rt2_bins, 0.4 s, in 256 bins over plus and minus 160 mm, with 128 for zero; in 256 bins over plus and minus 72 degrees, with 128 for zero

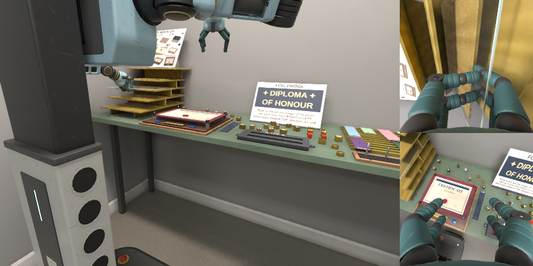R 532 -116 1177, 58 21 -79, 34 -94 0, 79, tips 18 -48 131, 19 48 131, -19 48 131, -19 -47 131. L 610 479 977, 89 6 -46, -46 -2 -89, 0, tips 18 18 133, 19 12 108, -19 13 108, -19 19 132. Base. Camera -349 -519 1074, 85 45 -29, 47 -88 2

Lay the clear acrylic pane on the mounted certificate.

0 128 128 128 128 128 128 73 128 128 128 128 128 128 128 128 128 128 128 128 125 128 132 130 120 128 255 128 128 128 128 128 128 128 128 128 128 128 128 128 128 128
